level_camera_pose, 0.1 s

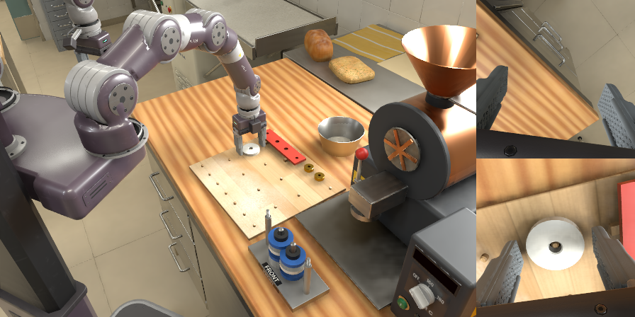R -14 816 1066, 0 100 -1, 88 1 47, 72. L -418 531 1057, 0 100 0, -90 0 44, 94. Base. Camera 847, -4 63 78, 100 7 0
R496704517500600499588501547072 L395633514500600500410500544094 B500500500

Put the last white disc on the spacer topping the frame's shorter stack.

R496706517500600499588501547072
